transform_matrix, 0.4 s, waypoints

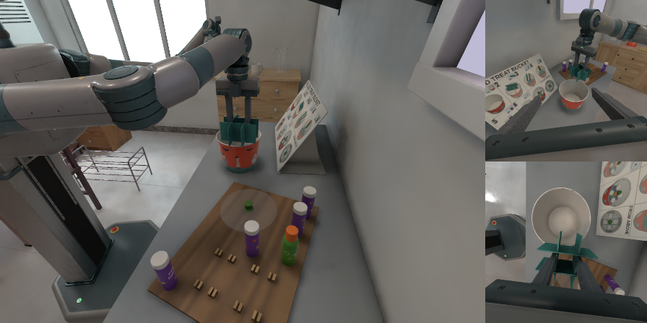R 709 -49 219, -1 0 -100, 95 -31 -1, 45. L 691 270 352, 27 -81 -52, -89 -41 18, 128. Base. Camera 676 -727 544, 5 82 -57, 100 -8 -3
right matrix: 0.307 0.952 -0.008 0.709 0.952 -0.307 -0.002 -0.049 -0.004 -0.006 -1.000 0.219; gripper: 0.045
left matrix: 0.360 -0.894 0.266 0.691 -0.419 -0.409 -0.810 0.270 0.833 0.180 -0.522 0.352; gripper: 0.128
base: 0.000 0.000 0.000

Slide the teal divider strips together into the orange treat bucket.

right matrix: 0.262 0.965 -0.006 0.708 0.965 -0.262 0.000 0.048 -0.001 -0.005 -1.000 0.203; gripper: 0.041
left matrix: 0.360 -0.895 0.266 0.691 -0.420 -0.409 -0.810 0.271 0.833 0.180 -0.523 0.352
